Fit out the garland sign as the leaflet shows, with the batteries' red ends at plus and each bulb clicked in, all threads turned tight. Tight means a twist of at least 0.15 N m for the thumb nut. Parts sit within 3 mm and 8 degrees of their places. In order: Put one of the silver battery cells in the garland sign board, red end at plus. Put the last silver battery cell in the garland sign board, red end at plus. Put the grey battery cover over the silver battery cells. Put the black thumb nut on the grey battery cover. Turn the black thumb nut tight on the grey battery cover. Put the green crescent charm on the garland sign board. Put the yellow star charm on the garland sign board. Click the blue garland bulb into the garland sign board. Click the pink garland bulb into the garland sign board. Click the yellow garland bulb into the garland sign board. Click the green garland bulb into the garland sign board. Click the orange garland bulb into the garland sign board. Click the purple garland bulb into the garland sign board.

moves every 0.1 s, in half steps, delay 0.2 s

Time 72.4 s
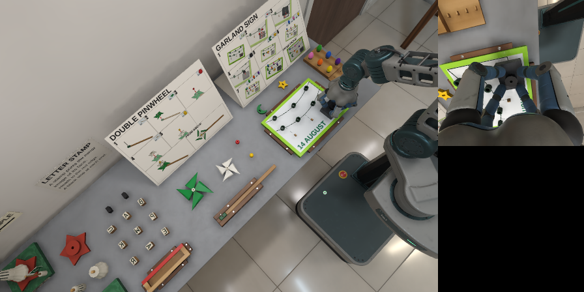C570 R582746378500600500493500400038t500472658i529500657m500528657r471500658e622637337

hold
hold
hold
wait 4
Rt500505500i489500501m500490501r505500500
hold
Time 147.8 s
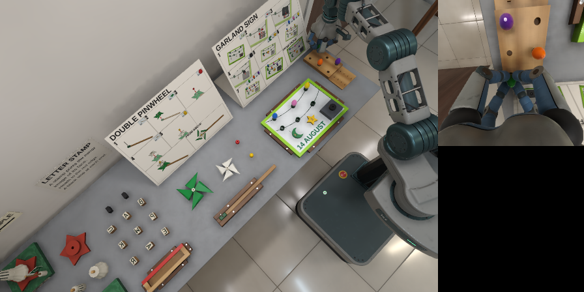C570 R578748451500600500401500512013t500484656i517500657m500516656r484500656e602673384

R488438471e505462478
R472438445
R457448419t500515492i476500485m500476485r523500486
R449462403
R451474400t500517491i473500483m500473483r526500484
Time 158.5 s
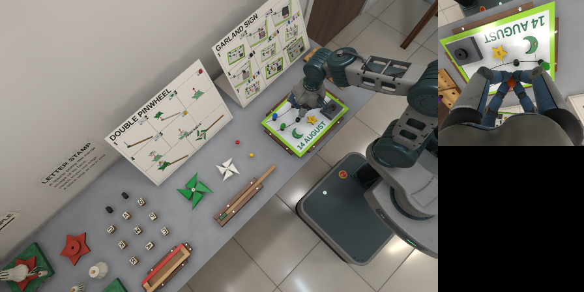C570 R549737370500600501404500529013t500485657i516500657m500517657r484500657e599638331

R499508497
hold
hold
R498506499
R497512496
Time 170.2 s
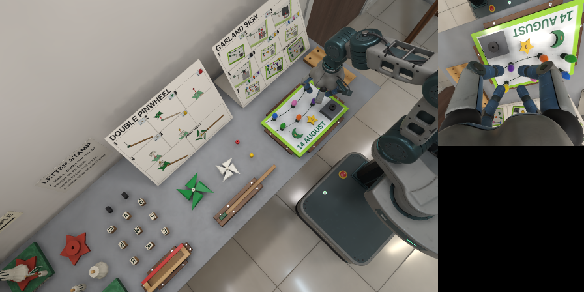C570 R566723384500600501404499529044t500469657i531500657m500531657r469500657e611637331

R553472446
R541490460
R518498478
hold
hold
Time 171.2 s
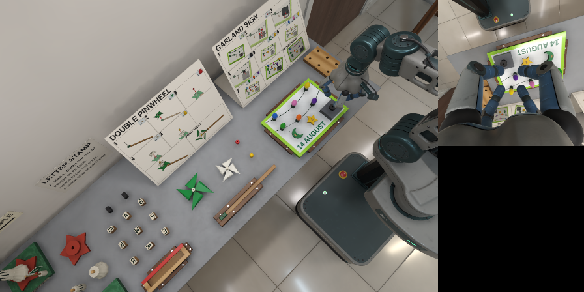C570 R576715373500600500404500529044t500469657i531500657m500531657r468500658e624637320

hold
hold
hold
hold
hold
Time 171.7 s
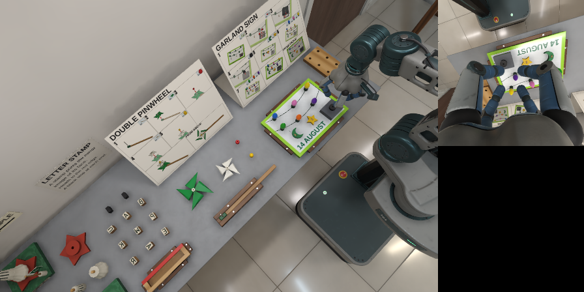C570 R576715373500600500404500529044t500469657i531500657m500531657r468500658e624637320

done
